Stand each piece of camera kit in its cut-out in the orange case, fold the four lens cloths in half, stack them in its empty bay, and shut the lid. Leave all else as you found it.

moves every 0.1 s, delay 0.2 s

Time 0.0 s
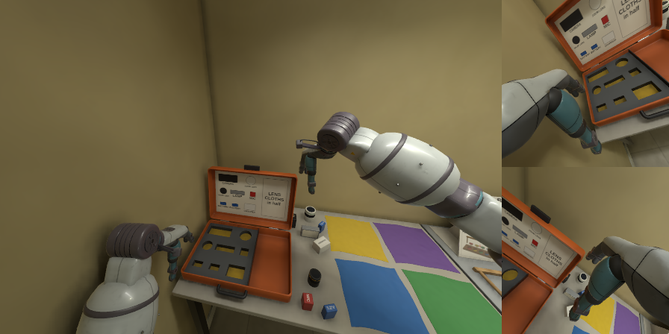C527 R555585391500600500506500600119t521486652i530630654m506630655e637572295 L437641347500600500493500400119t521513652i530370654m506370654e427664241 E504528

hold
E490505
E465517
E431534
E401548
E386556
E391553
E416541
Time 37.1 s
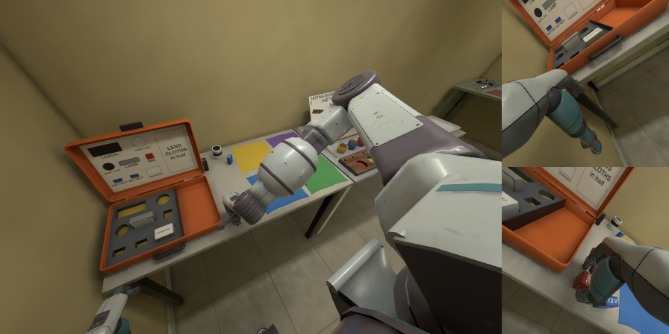C545 R481667342501600499453501588050t521522653i530592655m506594655e577549367 L406678260500600500543500410119t521514652i530370654m506370654e464646136 E468545

Rt500511500i500489500m500489500
Rt500511500m500489500
Rt500502499i500498499m500500499
Rt501508497i500496498m500500498
Rt501514495i500492497m501498497
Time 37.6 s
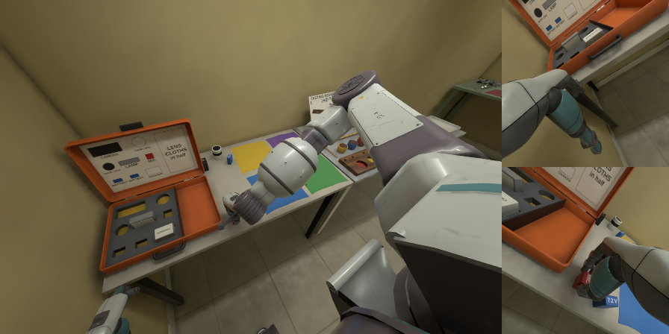C545 R481667342501600499453501588030t521531655i530582656m505581656e577549367 L406678260500600500543500410119t521514652i530370654m506370654e463646136 E468545

hold
Rt501514497i500490498m500494499
hold
hold
Rm500495498
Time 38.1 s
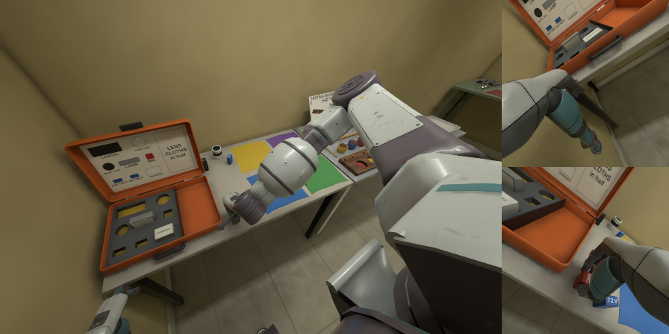C545 R481667342501600499453501588029t521533653i530582655m506583654e577549367 L406678260500600500543500410119t521514652i530370654m506370654e463646136 E468545

hold
hold
hold
R500499500
R501492499501500500500
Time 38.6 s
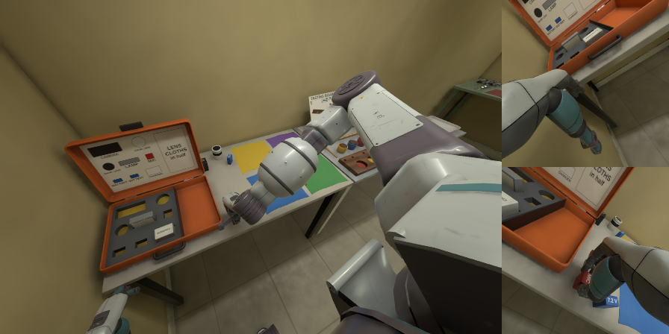C545 R481667342501600499453501588029t521532653i530581655m505582654e577549367 L406678260500600500543500410119t521514652i530370654m506370654e463646136 E468545

R501483499501500501500e512497497
R500471499e524499494
R499462500e530503491
R490457501e522505493
R479458503e502498499
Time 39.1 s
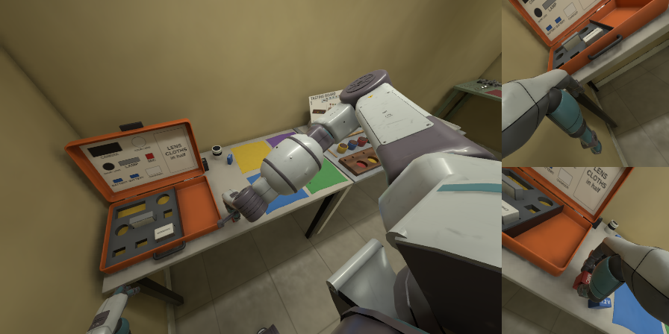C545 R481657341500600500453500588029t521532653i530581655m505582654e585548365 L406678260500600500543500410119t521514652i530370654m506370654e464645136 E468545

R464471504500501500500
R452484504500502500500
R447496504
R446498505500501500500
R447498505501501500500e444500507
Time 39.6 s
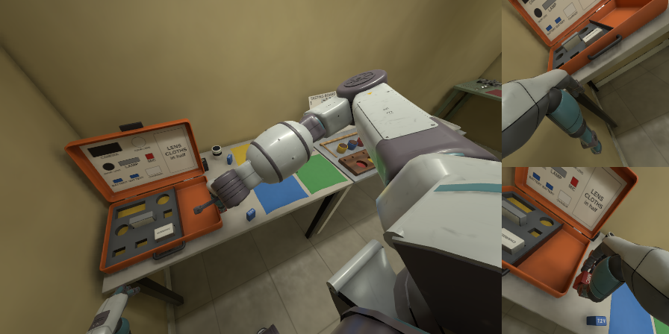C545 R463644343500600500455500589029t521532653i530581655m505582654e572548368 L406678260500600500543500410119t521514652i530370654m506370654e464646136 E468545

R447499504501502500500e441493506
R447498504e442491502
R446499504500502500500e448497500
R446498505e451501497
R448501504500502501500e452505495
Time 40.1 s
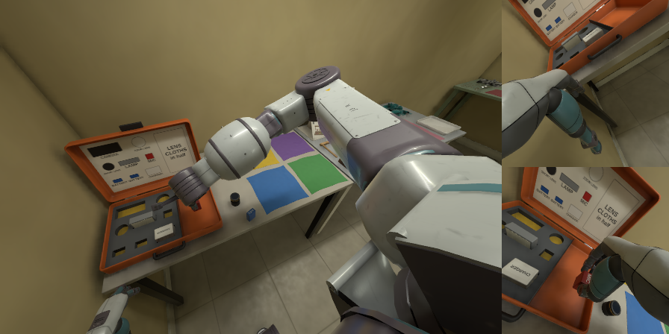C545 R435644346501600500457500590029t521532653i530581655m505582654e543546370 L406678260500600500543500410119t521514652i530370654m506370654e464646136 E468545

R449506504
R451513502
R460520500
R471523499
R481521500
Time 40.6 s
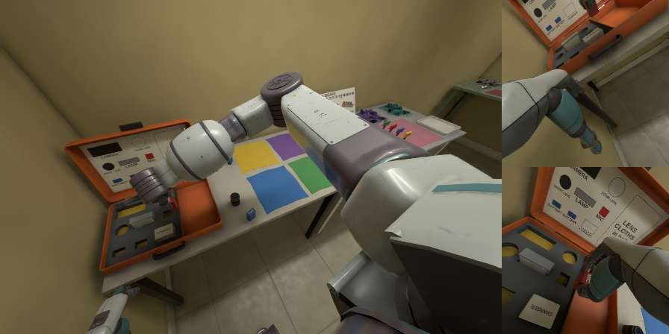C545 R410648346501600499459501591029t521532653i530581655m505582654e520551366 L406678260500600500543500410119t521514652i530370654m506370654e464646136 E468545

R488516499
R494508500
L500500500
hold
hold
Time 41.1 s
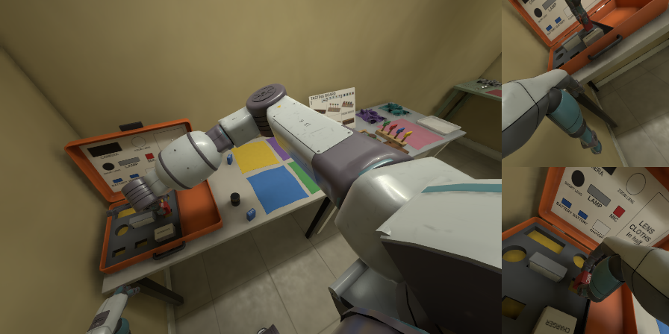C545 R404655346500600500459500591029t521532653i530581655m505582654e514556364 L406678260500600500543500410119t521514652i530370654m506370654e464646136 E468545

R500502500
R499504500
R498506500
R497506500
R497506499
R498504499
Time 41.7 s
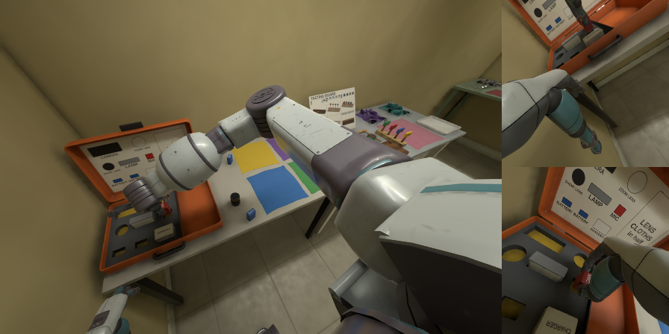C545 R404657346500600500459500591029t521532653i530581655m505582654e514557363 L406678260500600500543500410119t521514652i530370654m506370654e463646136 E468545

hold
R500500500
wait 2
R500501500t503514497i499490497
R500503499
R500505499
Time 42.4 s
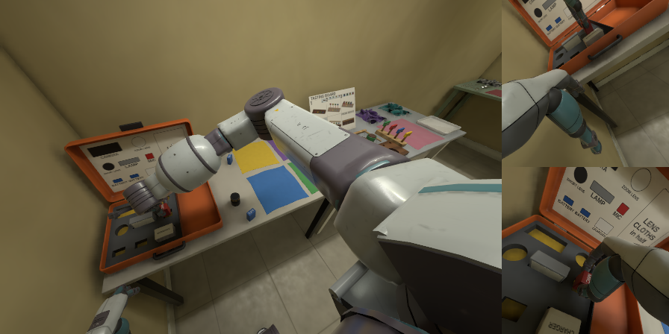C545 R403658346500600500459500591029t521532653i530581655m505582654e513558363 L406678260500600500543500410119t521514652i530370654m506370654e463646136 E468545

R500506499
R500506500
R500500500
hold
hold
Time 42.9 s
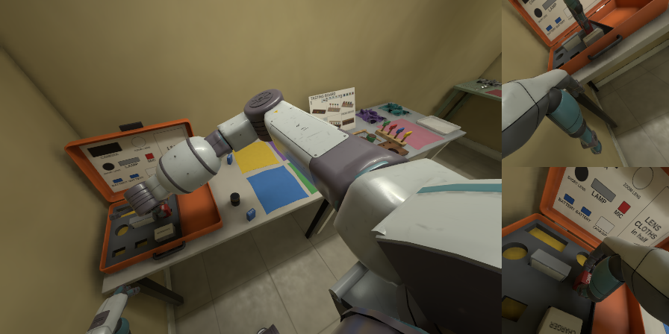C545 R403660346500600500459500591029t522532653i529581655m505582654e512559363 L406678260500600500543500410119t521514652i530370654m506370654e463646136 E468545

hold
Rt501515496m501497499
hold
hold
R501500499
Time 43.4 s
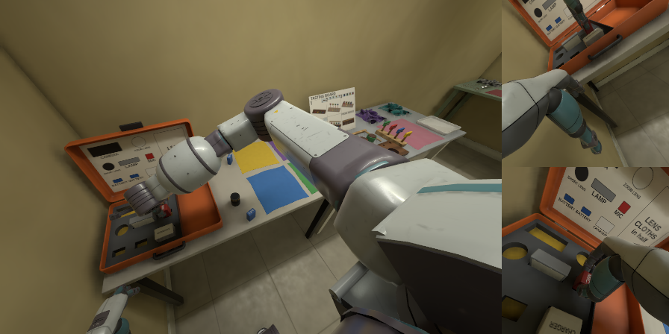C545 R403659346500600500459500591029t521532653i529581655m506582654e513559363 L406678260500600500543500410119t521514652i530370654m506370654e463646136 E468545

R502499498
hold
R501500500
R501502500
R501504500
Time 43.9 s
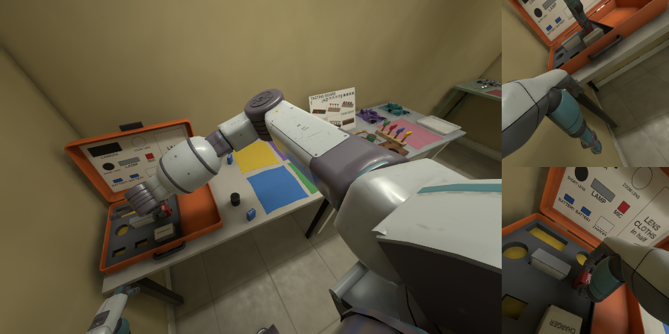C545 R404659346500600500459500591029t521533653i529582655m506582654e513559363 L406678260500600500543500410119t521514652i530370654m506370654e463646136 E468545

R500505500
R500506500
R500506500
R500505500
R500505500
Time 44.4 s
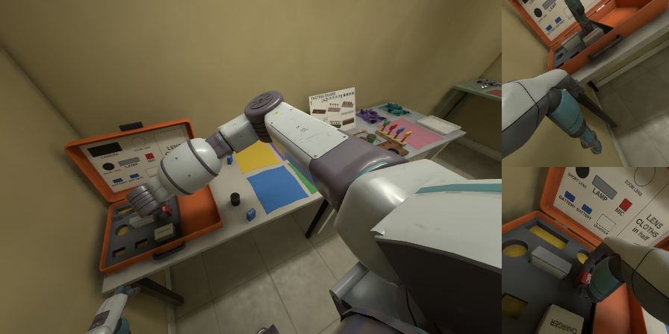C545 R404662346500600500459500591029t521533653i529582655m506582654e513560363 L406678260500600500543500410119t521514652i530370654m506370654e464646136 E468545

R500505500
R500506500
R500505500
hold
hold
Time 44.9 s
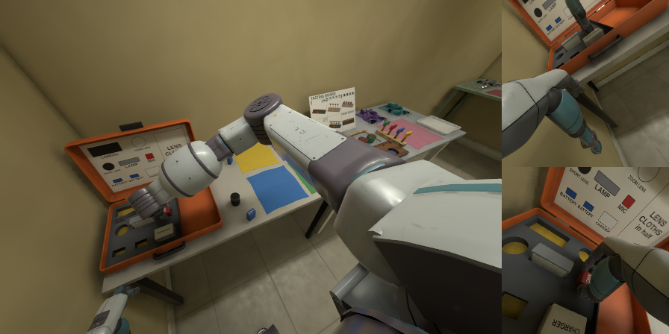C545 R404665346500600500459500591029t521532653i529581655m506582654e512562362 L406678260500600500543500410119t521514652i530370654m506370654e463646136 E468545

Rt501510498i500493498m500497499
Rt500503500i500498500m500499500
Rt500499500i500501500m500501500
hold
Rt500499500i500501500m500501500
R500501500i500501500m500501500
Rt500497500i500503500m500504500
Rt500494500i500508500m500506500
Rt500495500i500506500
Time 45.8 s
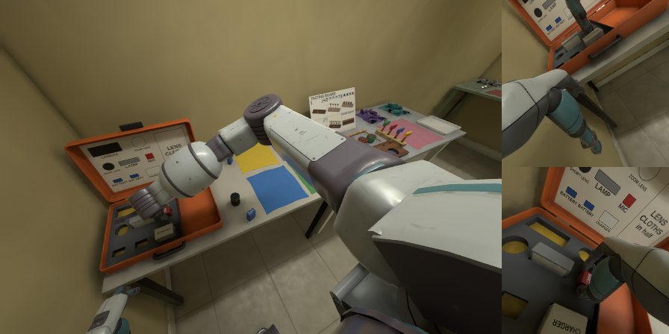C545 R404665346500600500459500591033t521530653i529584655m506584654e513562362 L406678260500600500543500410119t521514652i530370654m506370654e464646136 E468545

Rt500498500
hold
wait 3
R500492500t500499500i500501500m500502500
R500483500t500497500i500503500m500503500
R501471500m500503500
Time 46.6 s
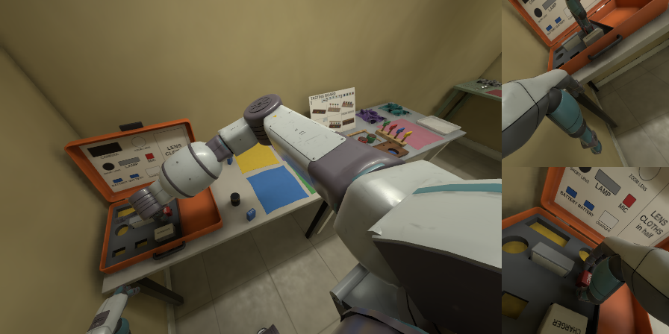C545 R404665346500600500459500591044t521526653i529590655m506590654e513561362 L406678260500600500543500410119t521514652i530370654m506370654e464646136 E468545

R504465501
R514463504
R527467508
R540480511498500502500
R548490513497500505500
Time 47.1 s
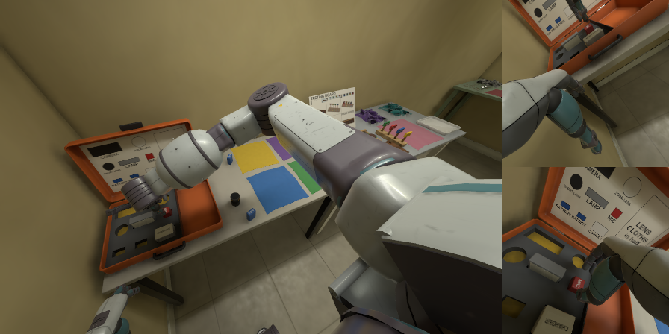C545 R408649347500600500459500591049t521523653i530593655m506593654e520551366 L406678260500600500543500410119t521514652i530370654m506370654e464646136 E468545

R552498514497500505500
R551499514498500505500
R550499513498500504500e561495502
R549499512498500504500
R549499513498500504500
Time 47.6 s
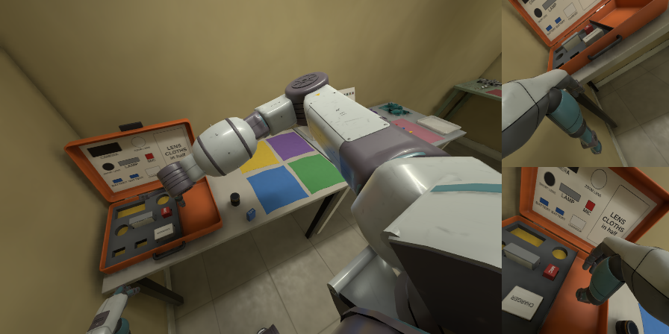C545 R431645353492600497459499591050t521523653i530593655m506593654e551549370 L406678260500600500543500410119t521514652i530370654m506370654e463645136 E468545

R551501513497500503500
R551500514497500504500
R550499514497500505500e566496484
R550504513498500505500e562497481
R548508513498500504500
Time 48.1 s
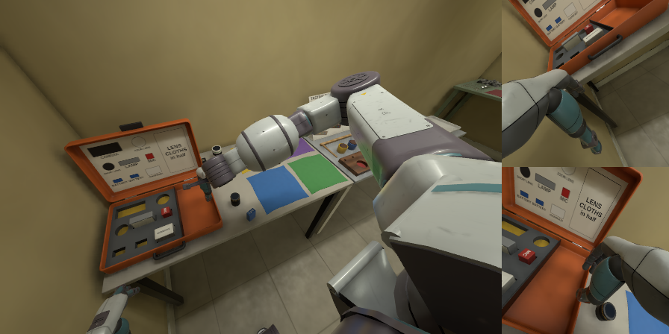C545 R456645360485599493459500591050t521523653i530593655m506593654e584548365 L406678260500600500543500410119t521514652i530370654m506370654e463646136 E468545

R542514512
R535517511499500501500
R525516508499500501500
R517513505
R509508503500500501500
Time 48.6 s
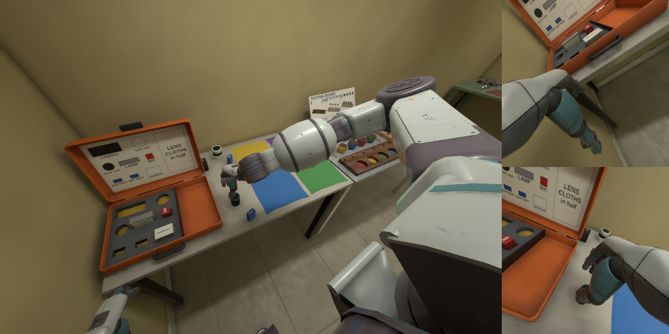C545 R477650366480597491458500591050t521523653i530593655m506593654e606549356 L406678260500600500543500410119t521514652i530370654m506370654e463645136 E468545

R505504502500500501500
hold
hold
hold
R500503500t501497500i500503500m500503500
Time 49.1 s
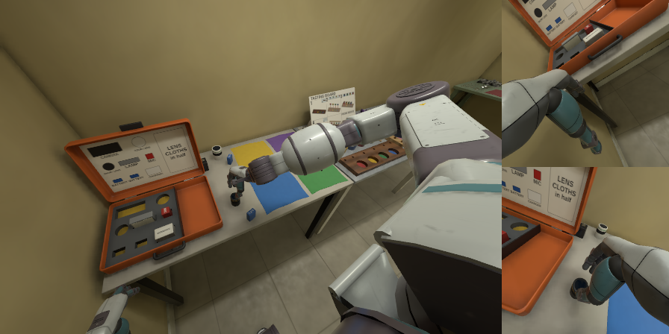C545 R481653367478597490458500591050t521523653i530593655m506593654e609550354 L406678260500600500543500410119t521514652i530370654m506370654e463646136 E468545

R500505500t501494500i500506500m500506500
R500509500t500492500i500508500m500508500
R499511500t500494500
R499513500
R500514500e494504503
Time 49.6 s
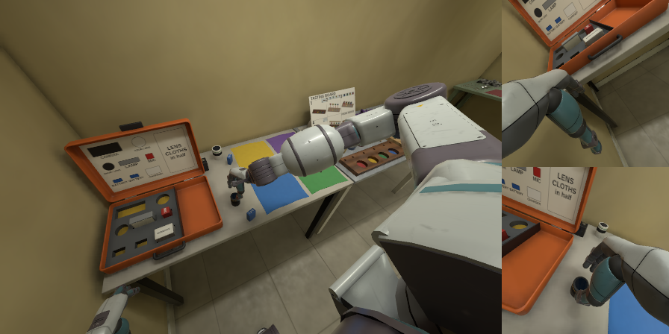C545 R481656367478597490458500591064t521516653i530601655m506601655e608552355 L406678260500600500543500410119t521514652i530370654m506370654e463646136 E468545

R500515500
R500515500
R500514500
R500512500
R500509500
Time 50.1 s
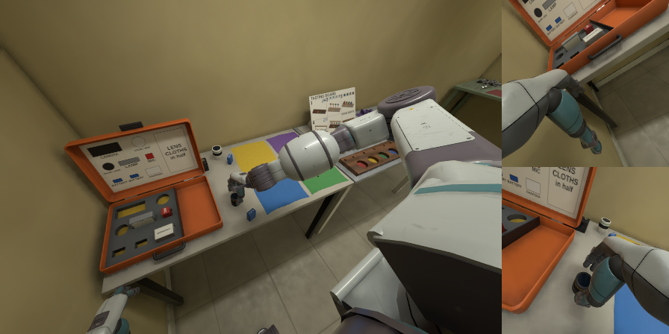C545 R481663366478597490458500591066t521515653i530601655m506602655e605555356 L406678260500600500543500410119t521514652i530370654m506370654e464645136 E468545

R500506500
R500503500
R500502500
hold
hold
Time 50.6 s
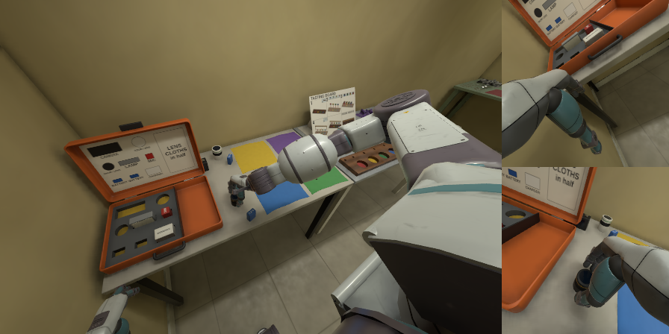C545 R481666366478597490458500591066t521515653i530601655m506602655e605556356 L406678260500600500543500410119t521514652i530370654m506370654e464645136 E468545

hold
Rt500505500i500497500m500496500
Rt500509500i500493500m500493500
Rt500512500i500490500m500490500
Rt500511500i500489500m500489500
Rt500510500i500489500m500489500
Rt500497500m500489500
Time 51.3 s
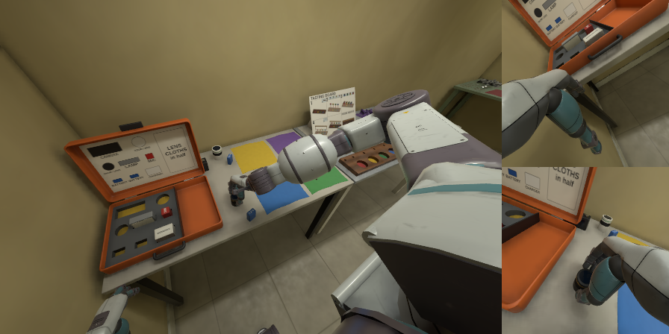C545 R481666366478597490458500591048t521524653i530593655m506593655e605556356 L406678260500600500543500410119t521514652i530370654m506370654e464645136 E468545

Rt500501499i500498499m500502499
Rt501508498i500496498m500502499
Rt501514497i500496498
Rt501513497i500493498m500498499
Ri500491498
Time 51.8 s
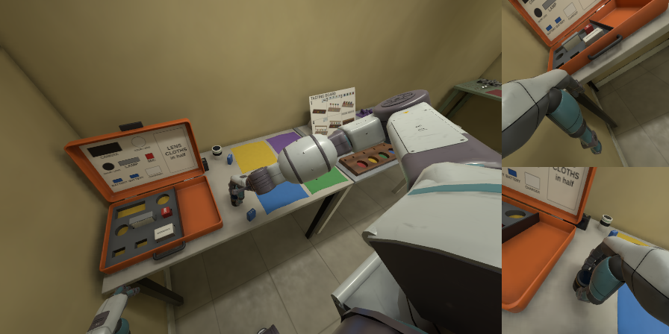C545 R481666366478597490458500591040t521527653i530588654m506588654e605556356 L406678260500600500543500410119t521514652i530370654m506370654e464645136 E468545

Rt502512498i500488498m500495499
hold
hold
Rt502514498m500497499
hold
hold
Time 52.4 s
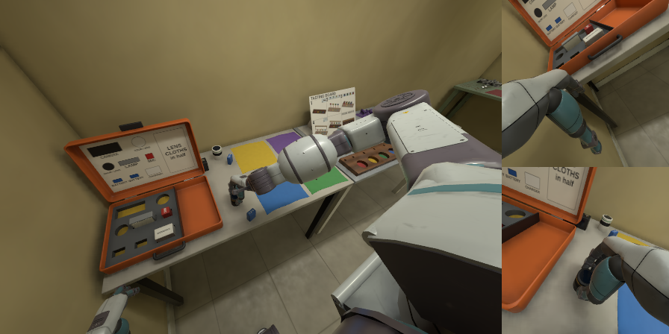C545 R481666366478597490458500591038t521528653i530588654m506586654e604556356 L406678260500600500543500410119t521514652i530370654m506370654e464645136 E468545

R500491500
R500482500
R500469500
R499461499e509480497
R496453499e507476498
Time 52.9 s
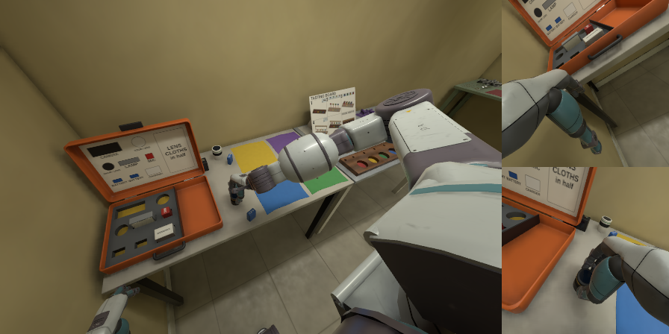C545 R481662367478597490458500591038t521528653i530588655m506586654e607554355 L406678260500600500543500410119t521514652i530370654m506370654e464645135 E468545

R489452497e501478501
R476462492e485485509
R462474488e466492517
R451487485e452498523
R448496484e445503523
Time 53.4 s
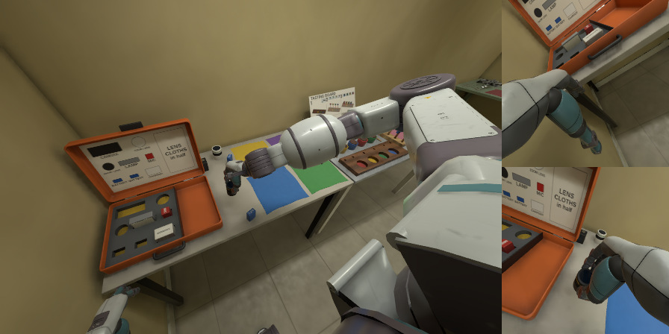C545 R474641365478597490458500591038t521528653i530588655m506586654e602545358 L406678260500600500543500410119t521514652i530370654m506370654e463645136 E468545

R449500483e443505520
R449498483e443505517
R450499483e443505514
R449501483e442507511
R449499484e443505508
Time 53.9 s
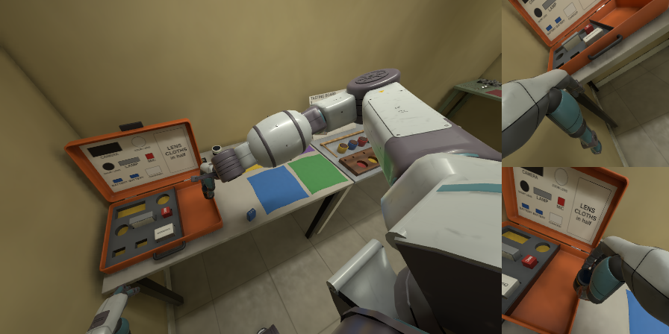C545 R449639356478597490458500591038t521528653i530588655m506586654e574547367 L406678260500600500543500410119t521514652i530370654m506370654e464646136 E468545

R449499483e444505505
R450500483e444506502
R450499483e445506499
R450499483e446506497
R449500483e447506494
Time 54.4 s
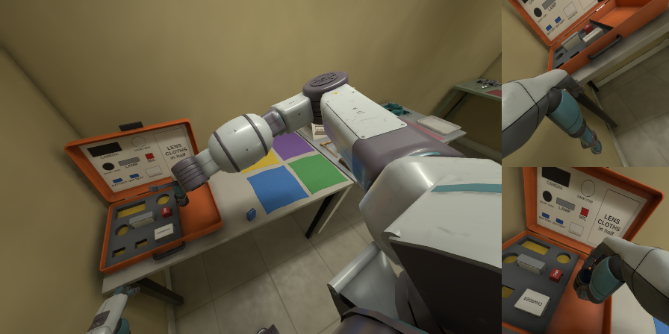C545 R423639348479597490458500591038t521528653i530588655m506586654e545550370 L406678260500600500543500410119t521514652i530370654m506370654e464646136 E468545

R449500484e447505492
R449499484e449505490
R450500483e450506488
R450499483e451506486
R450499484e452505484
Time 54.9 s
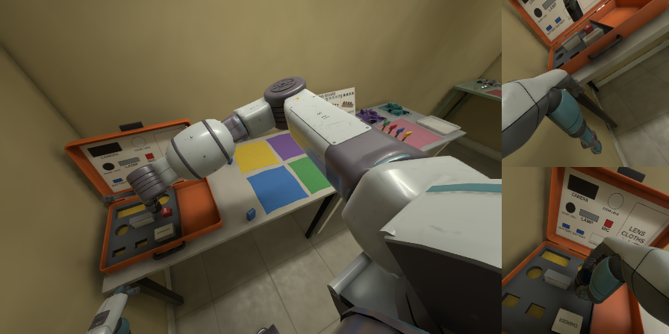C545 R397640339479597490458501591038t521528653i530588655m506586654e519553365 L406678260500600500543500410119t521514652i530370654m506370654e464646136 E468545

R450500483
R451504483
R454511484
R466523487
R478529492
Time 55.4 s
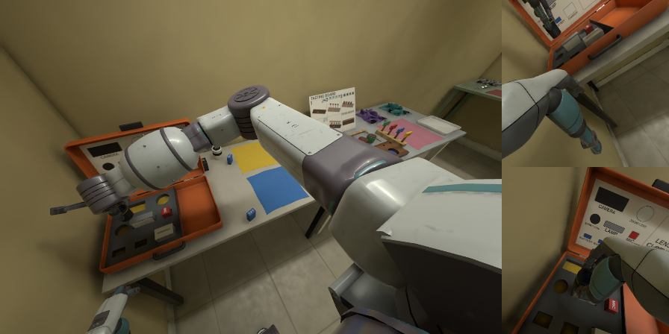C545 R372641330479597490458501591038t521528653i530588655m506586654e495556356 L406678260500600500543500410119t521514652i530370654m506370654e464646136 E468545

R490529496t503514497i499490498
R496522498
R499513499
R500506499
R500502500
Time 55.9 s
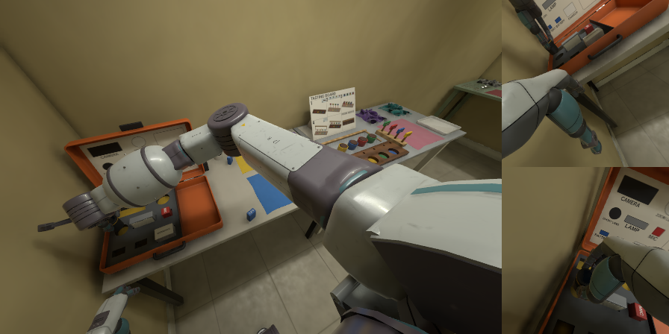C545 R363653327479597490458500591038t522528653i530588655m506586654e488564350 L406678260500600500543500410119t521514652i530370654m506370654e464646136 E468545

R500500500
hold
hold
hold
R501502500
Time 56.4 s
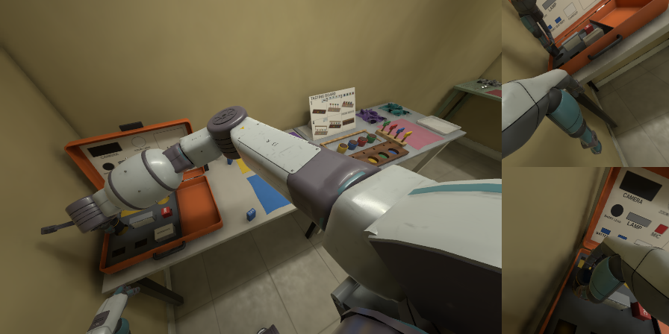C545 R363654327478597490458500591038t522528653i530588655m506586654e488565350 L406678260500600500543500410119t521514652i530370654m506370654e464646136 E468545

R501504501
R501506501
R501506501
R501506500
R501505500
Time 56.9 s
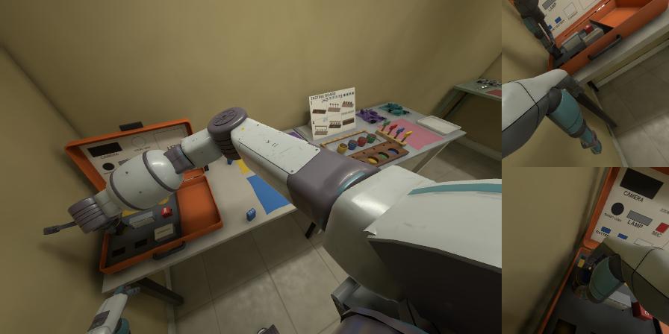C545 R363656327478597490458500591038t522528653i530588655m506586654e488566350 L406678260500600500543500410119t521514652i530370654m506370654e464646136 E468545

hold
R500501500
hold
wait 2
R500500500t501513497
R501502500
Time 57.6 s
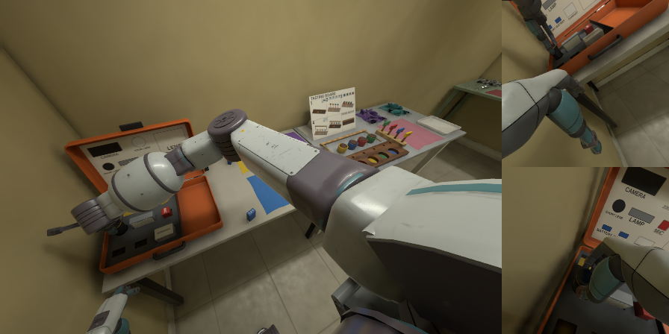C545 R363658327478597490458500591038t522528653i530588655m506586654e488567350 L406678260500600500543500410119t521514652i530370654m506370654e464646136 E468545

R501504500
R501505501
R500505501
R500505500
R500505500
R500505500
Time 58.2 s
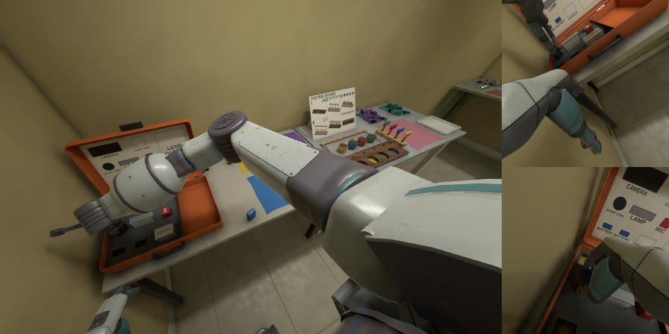C545 R364660327478597490458500591038t522528653i530588655m506586654e488568349 L406678260500600500543500410119t521514652i530370654m506370654e464646136 E468545

R500505500
R500505499
R500505500
R500505500
R500504500
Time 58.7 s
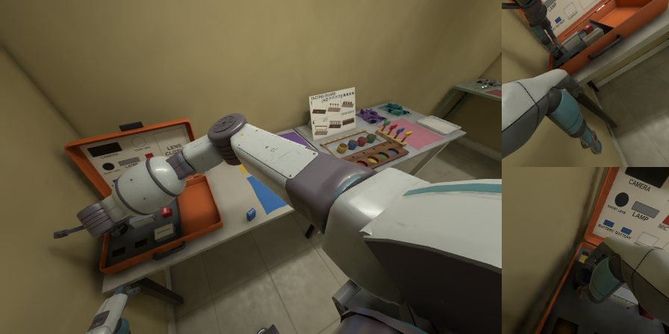C545 R364663327478597490458500591038t522528653i530588655m506586654e488570348 L406678260500600500543500410119t521514652i530370654m506370654e464646136 E468545

R500503499
hold
R500500500
hold
hold
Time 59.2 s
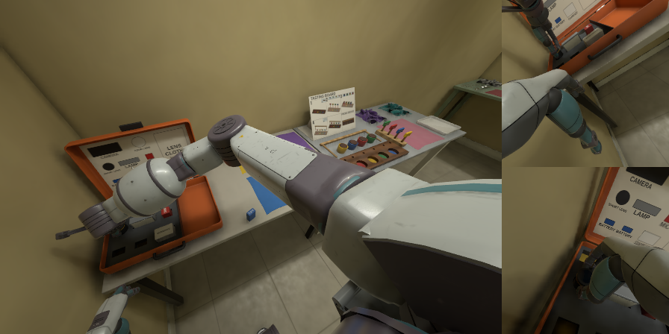C545 R363664327478597490458500591038t522529653i530588655m506586654e488570348 L406678260500600500543500410119t521514652i530370654m506370654e463646136 E468545

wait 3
Rt501511498i500491498
Rt500504500i500497500m500499500
Rt500499500i500501500m500501500
hold
Ri500501500m500501500
Rt500499500i500501500m500501500
Rt500498500i500503500m500503500
Rt500493500i500507500m500507500
Ri500506500m500507500
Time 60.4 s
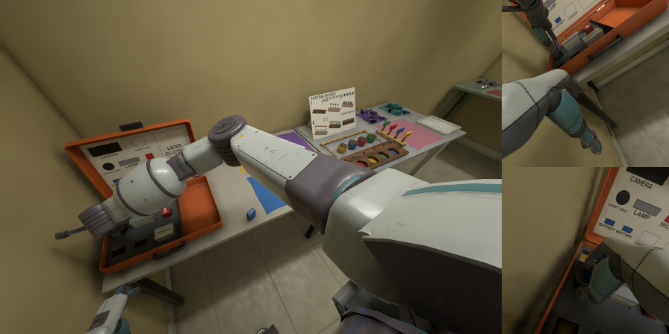C545 R364664327478597490458500591043t521526653i530591655m506589654e488570348 L406678260500600500543500410119t521514652i530370654m506370654e464646136 E468545

Rm500505501
Ri500501500
hold
Rm500501500
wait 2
R500492500
R500482500
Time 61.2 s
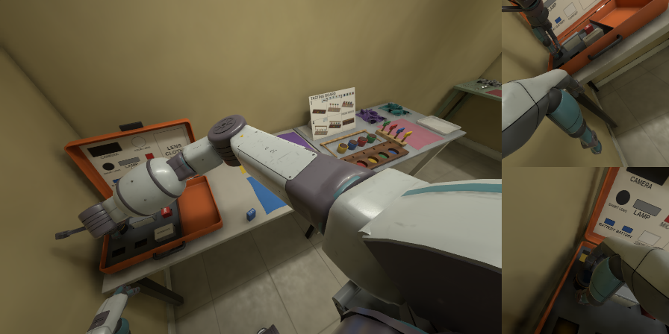C545 R363664327478597490458500591056t521520653i530596655m506596655e488570348 L406678260500600500543500410119t521514652i530370654m506370654e464646136 E468545

R501469500
R504463501
R517463503
R532469504
R545481506500498500500
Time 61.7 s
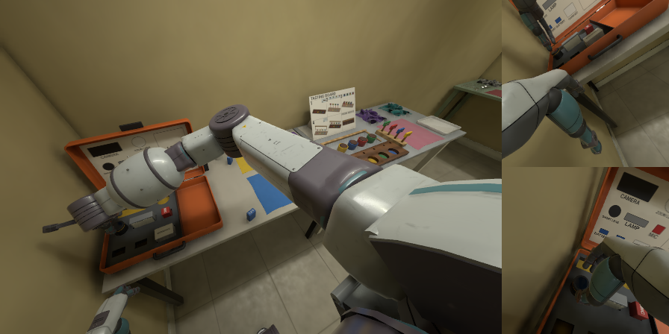C545 R368648328478597490458500591056t521520653i530596655m506597655e491562353 L406678260500600500543500410119t521514652i530370654m506370654e464646136 E468545

R550491508499496500500
R553499508499495499500
R553500508499496499500
R553500507500496500500
R554501507500496500500
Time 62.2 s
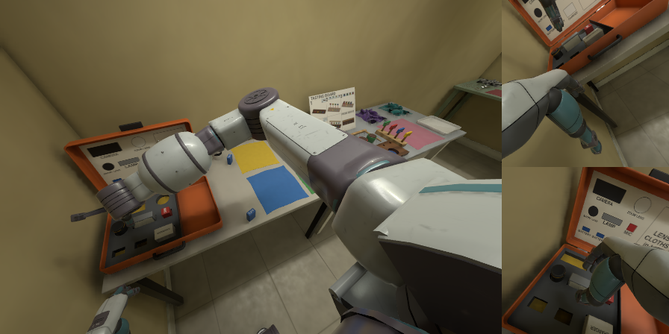C545 R390644331478597489454500589056t521520653i530596655m506597655e513556363 L406678260500600500543500410119t521514652i530370654m506370654e463645136 E468545

R554501507500496499500
R553500508499497499500e552491509
R553500507499497499500e553490507
R553500507499497499500e555491505
R553501507500496499500e556493502
